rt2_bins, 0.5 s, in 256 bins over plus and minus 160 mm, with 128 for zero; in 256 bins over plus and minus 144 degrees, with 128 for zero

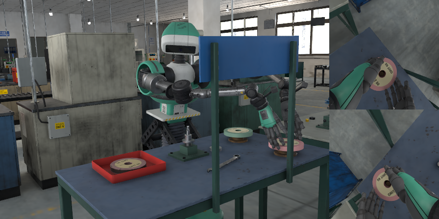R 706 93 132, 15 89 -43, 35 -45 -82, 33, tips 55 104 75, 27 144 97, 5 160 91, -18 152 87, -39 121 88. L 700 100 131, 18 -89 -42, -34 -45 82, 33, tips 56 -104 75, 27 -143 97, 5 -160 93, -19 -150 90, -40 -123 85. Base. Camera 1604 -1162 475, -82 55 -17, 56 82 -4

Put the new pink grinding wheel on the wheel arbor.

0 128 127 129 128 128 128 210 128 128 128 128 128 128 128 126 132 129 123 134 128 128 128 128 129 128 128 128 128 211 128 128 128 128 128 128 128 133 132 128 131 131 128 128 128 128 128 128
